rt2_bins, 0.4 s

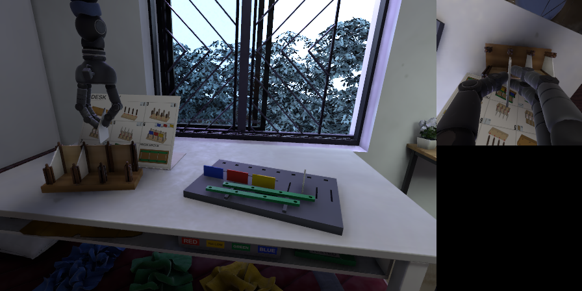R 677 -34 214, -2 3 -100, -46 89 4, 0, tips 0 -12 176, 15 11 178, -15 10 178. Base. Camera 148 -626 367, 89 34 -31, 36 -93 1

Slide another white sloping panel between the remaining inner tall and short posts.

0 127 131 125 127 128 124 254 128 128 128 128 128 128 128 128 128 128 128 128
